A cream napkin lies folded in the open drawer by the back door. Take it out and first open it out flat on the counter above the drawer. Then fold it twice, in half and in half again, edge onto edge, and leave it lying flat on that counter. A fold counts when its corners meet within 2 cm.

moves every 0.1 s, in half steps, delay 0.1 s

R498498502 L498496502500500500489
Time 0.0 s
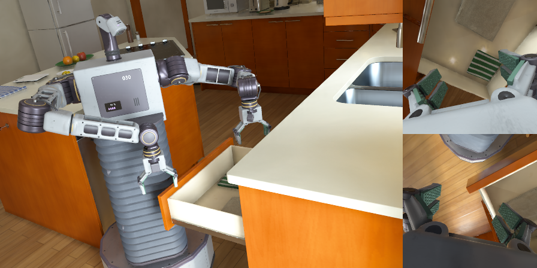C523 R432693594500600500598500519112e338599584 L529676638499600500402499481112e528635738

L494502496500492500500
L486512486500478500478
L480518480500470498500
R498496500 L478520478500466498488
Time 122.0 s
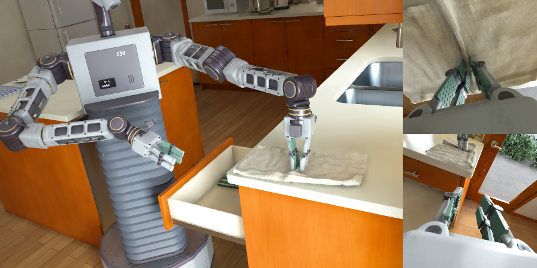C523 R456646558579544456452500413041e310616595 L554649529492599486588500453014e505586623

L494500510500500500493
Le500508502
hold
hold
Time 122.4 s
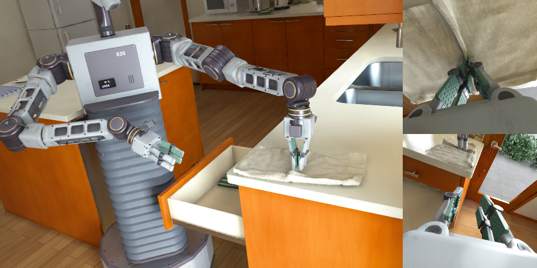C523 R456646558579544457452500413041e310617594 L554650529493599486588500453007e505586623

hold
hold
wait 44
L496488510e506510508
L498476512e512520514
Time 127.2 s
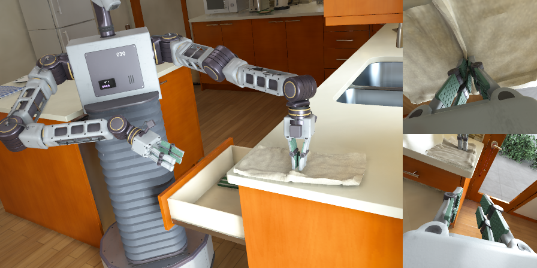C523 R456646558579544457452500413041e310617594 L554649529493599486589500453007e505587623

L498464516e516520516
L498458518
L498450518
L498456518
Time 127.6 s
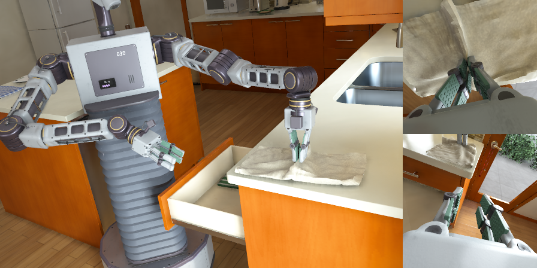C523 R456646558579544457452500413041e310616595 L555641531492599486588500453007e510591627

L498470512
hold
hold
hold
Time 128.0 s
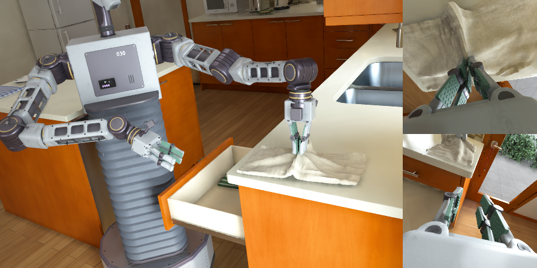C523 R456646558579544456452500413041e310616595 L556638531492599486588501453007e511591628

hold
L486506508
L480518508
L482530504
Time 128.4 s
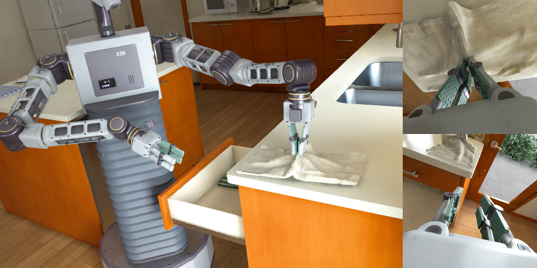C523 R456646558579544457452500413041e310616595 L554640532492599486588500453007e512595629

L488532498
L490534496
L492532498500500498511
L492518502
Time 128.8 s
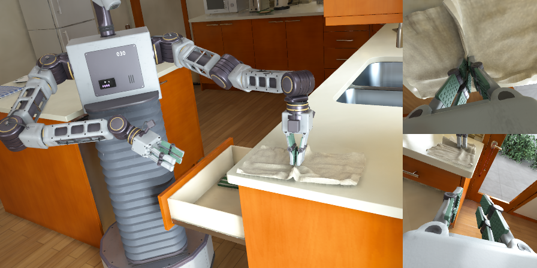C523 R456646558579544457452500413041e310616595 L553648530493599487588500453008e509596628

hold
L496496506
L496492506498500500512
L496472508
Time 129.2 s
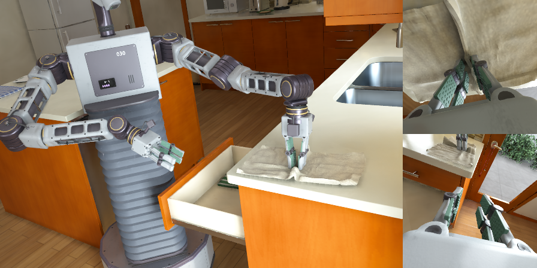C523 R456646558579544457452500413041e310616595 L552649530493599486588500453026e510597628

L498450510500500500520
L500436514
L502434520500500500522
L504440524
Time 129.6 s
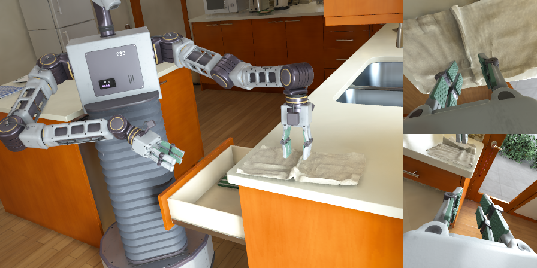C523 R456646558579544457452500413041e310616595 L554638532493599486588500453054e512596630

L504450522500506500516
L500470514498538496500e512472506
L496486506494572490512e518468506
L498496504492584488500e516468508
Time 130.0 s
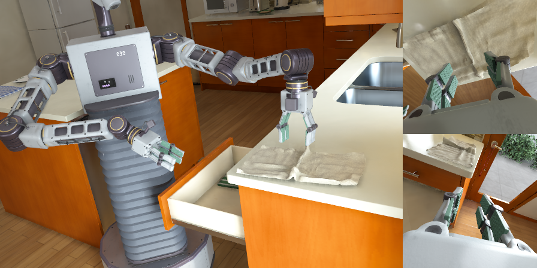C523 R456646558579544457452500413041e310617595 L554631534493599486572496431078e517593633

L498496504492586488500e512468504
L498494504494586488510e504464500
L496496504494584488500
L496494504492582490512
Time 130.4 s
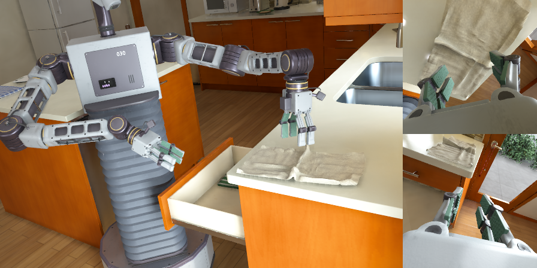C523 R456646558579544457452500413041e310616595 L555631534493599486516488402090e520588635

L494498504494584490500
L496496504494582488500
L496496504492582488500
L496496504492582488500e496492494
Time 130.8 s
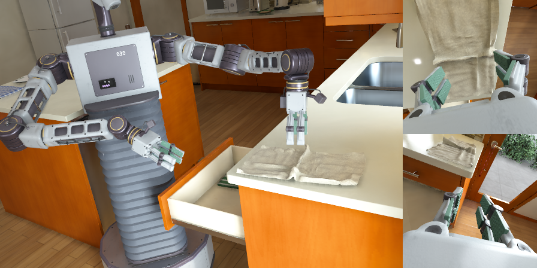C523 R456646558579544457452500413041e310616595 L555631534493599486455484412099e520588636

L496496504494582488500
L496494504494582488500
L496496504494584488500
L496496504494584488500
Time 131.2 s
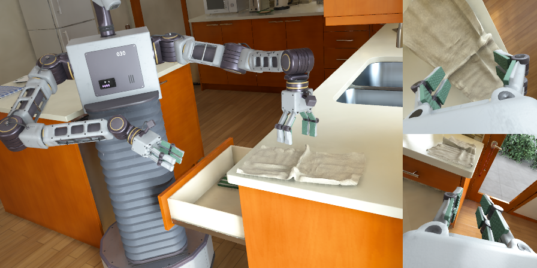C523 R456646558579544457452500413041e310616595 L555631535492599486411487456099e520587636

L496496504494580488500
L496496504492578488500
L496496504492578488500
L496496504494580490500e490486490
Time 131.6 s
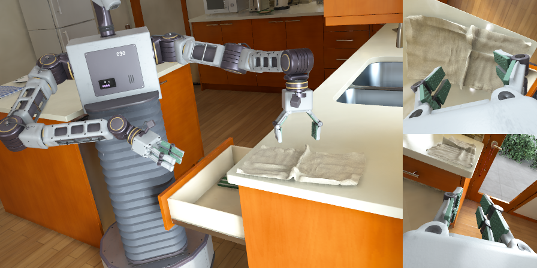C523 R456646558579544456452500413041e310616595 L555631535493599486401495515099e521587636

L496496504496572490500
L498494504496542494500
L496496504498514498500
hold
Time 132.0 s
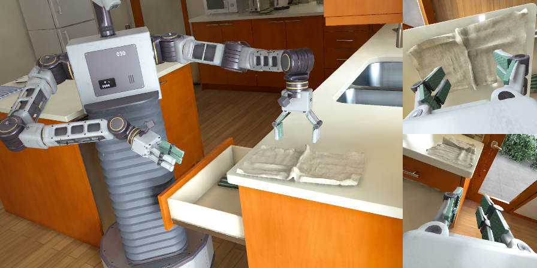C523 R456646558579544457452500413041e310616595 L555631534492599486412500547099e521586636

hold
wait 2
L496496502
hold
L496496502
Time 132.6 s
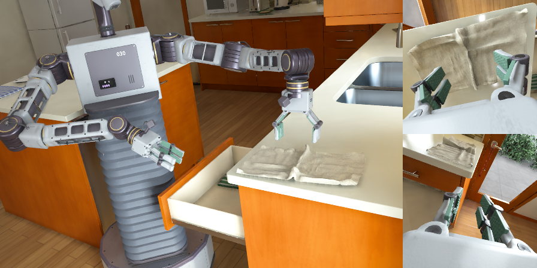C523 R456646558579544457452500413041e310616595 L555631534492599486412500547099e520585636

hold
hold
L500496506
L520502514492496502500
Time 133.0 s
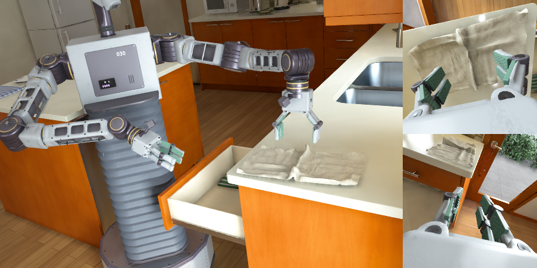C523 R456646558579544457452500413041e310616595 L555631534492599486412500547099e520585636

L542506523484490504500
L567512535480486506500
L581514539476486508500
L587516539472484508500
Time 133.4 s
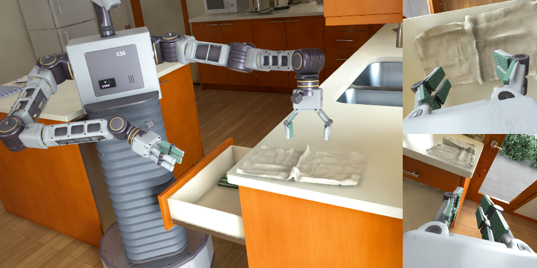C523 R456646558579544457452500413041e310616595 L569635540490596472408501539099e528590646

L583514537472484508500
L583514539472484508500
L585514539472482508500
L583514539474482508500
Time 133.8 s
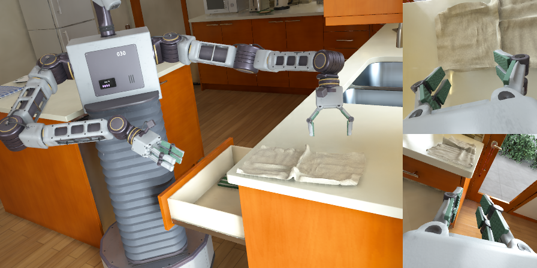C523 R456646558579544456452500413041e310616595 L587639547488587452404502527099e534594657

L579514537474484508500
L564512531478488506500
L548508525484490504500
L522502514490494500500
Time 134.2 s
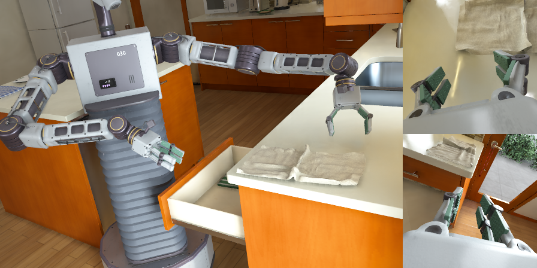C523 R456646558579544457452500413041e310616595 L603642554489578438401499517099e534595658

hold
hold
hold
hold
hold
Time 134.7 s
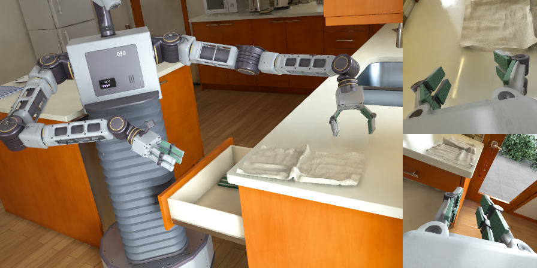C523 R456646558579544457452500413041e310616595 L604643554490577436401500516099e535596659

hold
L492494504
hold
hold
hold
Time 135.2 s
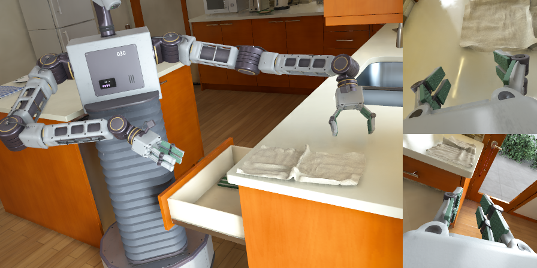C523 R456646558579544457452500413041e310616595 L604643554490577437401500516099e535596660

L476486504504504500491
L454480507508508498500e512498530
L440474511510510496477e517500544
L428472513512512496500e513500540
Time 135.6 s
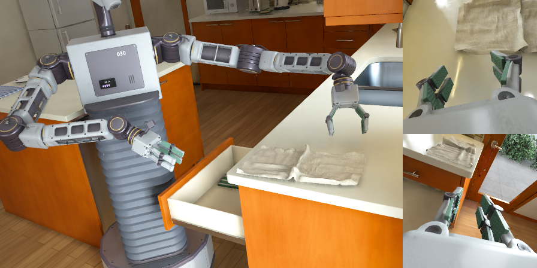C523 R456646558579544457452500413041e310616595 L596640555488580441402501521083e538596667

L418468511512514496475e510498532
L408470511514518494500e510492524
L402476516516520494475
L398486518516518496500
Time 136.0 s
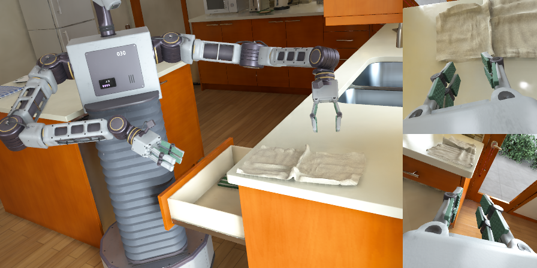C523 R456646558579544456452500413041e310616595 L577635557486586451405503532049e541595676

L398496522514518498478
L402508522512516498500
L402520524510514498481
L404528525510512498500
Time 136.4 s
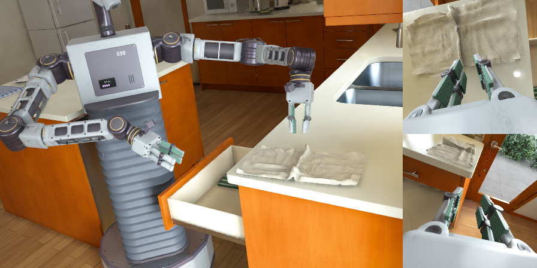C523 R456646558579544457452500412041e310616595 L556637561483590461410501543019e542594683

L414528525508512498489
L426526521508512498500
L446518515506508500500
L470508508
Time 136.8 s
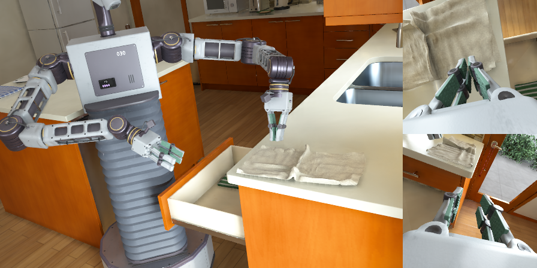C523 R456646558579544457452500413041e310616595 L541643566482593467413500550006e543594686

hold
L498496502
hold
hold
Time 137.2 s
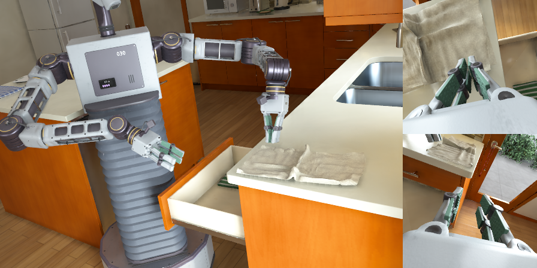C523 R456646558579544457452500413041e310616595 L540644566481593468413500550006e543594686

hold
L500496500
hold
hold
L498498500
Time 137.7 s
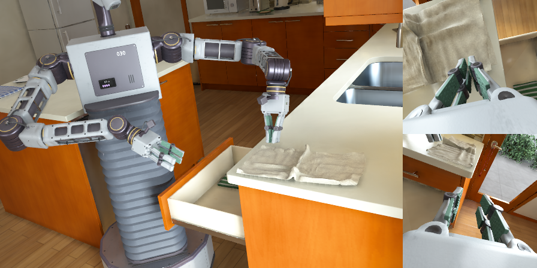C523 R456646558579544457452500413041e310616595 L540644566481593468413500550006e543595686

L496508498
L494518494
L494520494e498504486
L496514498e498504492
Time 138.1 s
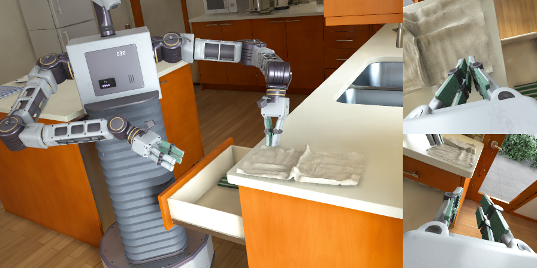C523 R456646558579544456452500413041e310616595 L539648564481593468413500550006e542595684

L498504502e498506492
L498502504e498506492
L494498502
L488496502
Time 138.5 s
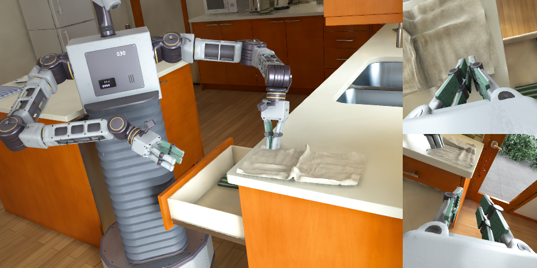C523 R456646558579544457452500413041e310616595 L539649564481593468413500550006e542596684

L484496502
L482496502
L480496502
L484496502
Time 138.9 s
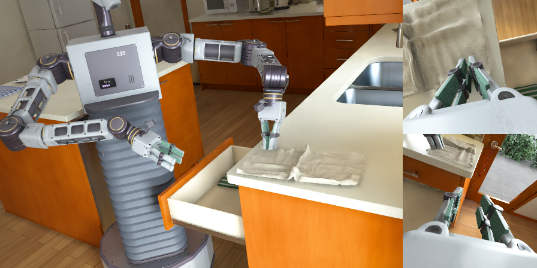C523 R456646558579544457452500413041e310616595 L536649564481593468413500550006e542596685

L488496502
L492492502500500500508
L494470502
L500448498500500500524
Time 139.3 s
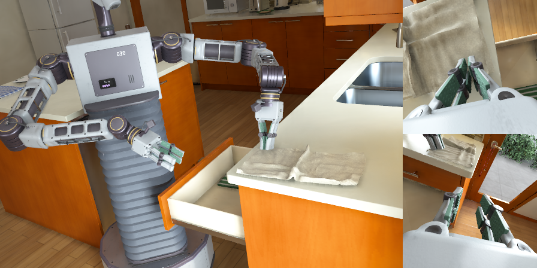C523 R456646558579544457452500413041e310616595 L534647564481593468413500550014e542595685

L508442486504500498500
L518452472508500496525
L527470456510498494500
L535484443514498492529
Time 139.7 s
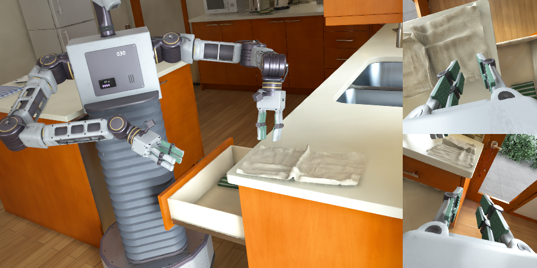C523 R456646558579544456451500413041e310616595 L539638558484595472413500549049e540596675

L537492439514498492500
L535494441514498492529
L531494450512498492500
L527492456510498492500
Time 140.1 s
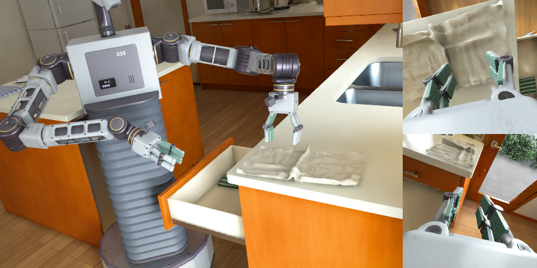C523 R456646558579544457452500413041e310616595 L547637545488598482413498548086e532596654

L525494460510498492513
L521496466508498492500
L516496472506498494500
L516496476506498494500
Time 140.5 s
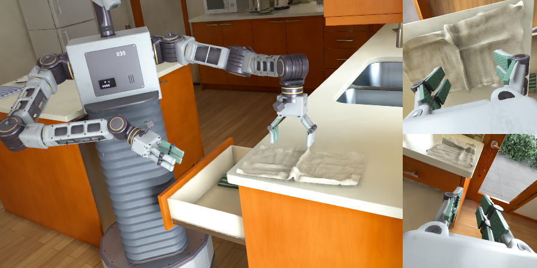C523 R456646558579544456451500413041e310617595 L552636537492599489412499547100e523591639

L512496482504500494500
L504496492502500496500
hold
hold
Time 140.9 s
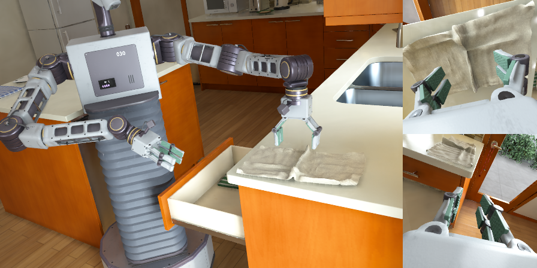C523 R456646558579544456452500413041e310617595 L554636534495599491412499547100e517587632

hold
hold
hold
L494496506
hold
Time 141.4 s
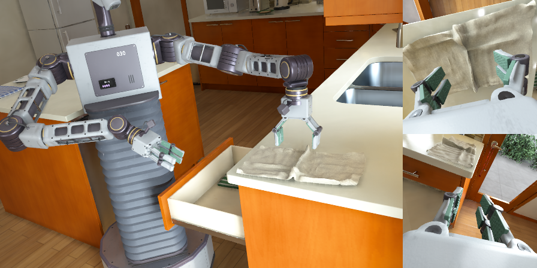C523 R456646558579544457452500413041e310617595 L554636534495599491412500547100e517587633

L494496506
hold
hold
L490496516496500502484
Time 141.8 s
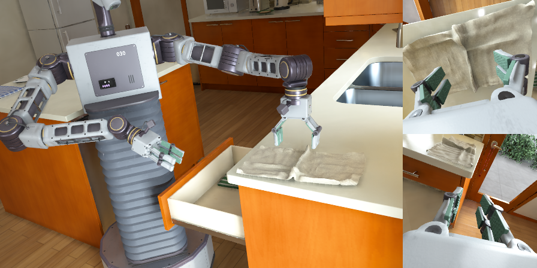C523 R456646558579544456452500413041e310617595 L554636534495599491412500547100e518587633

L484494528492502504500
L485494536492502504466
L481494538490502506500e541516557
L477494542488500506500e543518567
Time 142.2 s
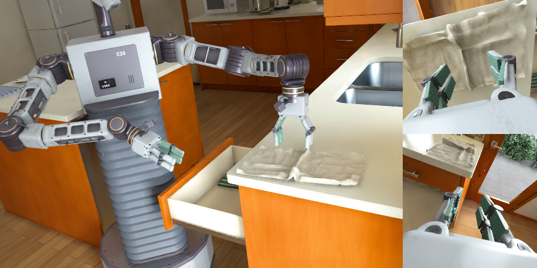C523 R456646558579544457452500412041e310617595 L551636539492599486412500548065e528593646

L475492548486500508482
L473492550486502508500
L473494552486504508472
L471496552484504510500
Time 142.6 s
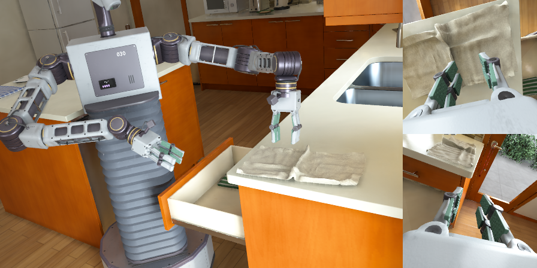C523 R456646558579544457452500413041e310617595 L546635549488596476413501549045e537597664

L473502550486502508477
L475512548490502506500
L477526542494502506488
L479540536
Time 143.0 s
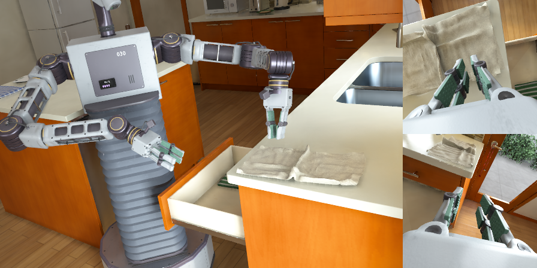C523 R456646558579544457452500412041e310617595 L541638560482593468413501550013e542596680

L484542528
L490532516500500500500
L496524508
L496522504
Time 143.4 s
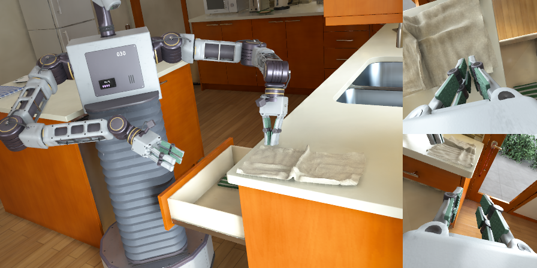C523 R456646558579544457452500413041e310617595 L538647564481593467413500550008e542596685

L498516502
hold
L498500502500500500497
hold
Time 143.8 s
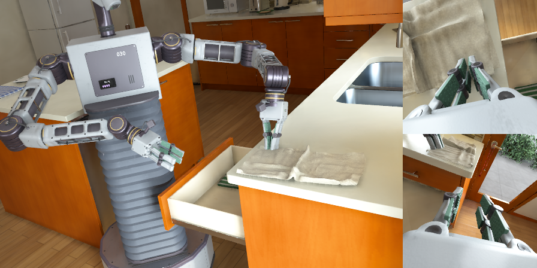C523 R456646558579544457452500413041e310617595 L538649565481593467413500550007e542597685

L498498502
L498496502500500500508
hold
hold
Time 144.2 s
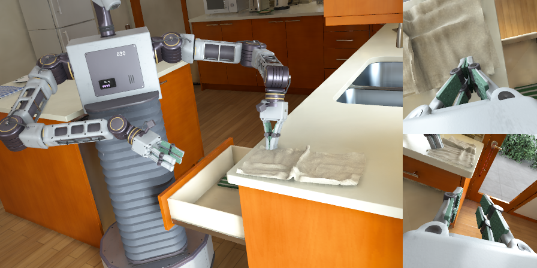C523 R456646558579544457452500413041e310617595 L538650565481593467413500550002e542597685

hold
L496500502
hold
L492502502
L486502502
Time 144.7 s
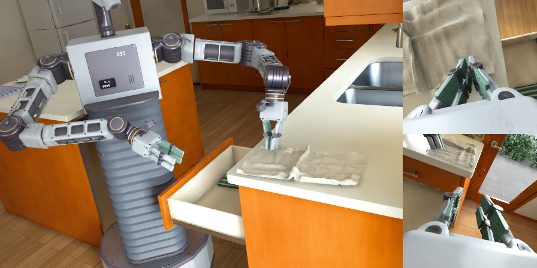C523 R456646558579544457452500413041e310617595 L538650565481593467413500550006e542597685

L482502502
L480502502
L480502502
L480502504
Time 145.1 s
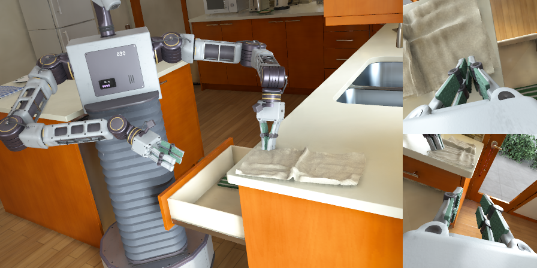C523 R456646558579544456452500413041e310617595 L535650565481593467413500550006e542597685

L484502504
L490502502500500500500
hold
hold
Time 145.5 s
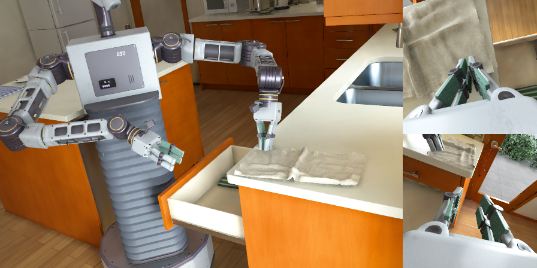C523 R456646558579544456452500413041e310617595 L533650565481593467413500550006e542597685

hold
R528492510500500500494
R560488519500498498487
R586486527498498498500e582508491
R596484531498498498490e594504493
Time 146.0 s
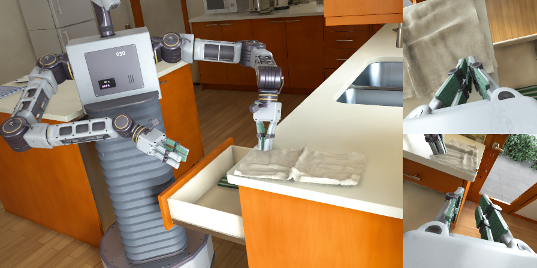C523 R465645560579543457452501412028e321618593 L533650565481593467413500550006e542597685

R605480532498496498500e602502498 L496502502
R605480532498496498492e604502504
R602480530498496498500e604498508
R600484528e602494514
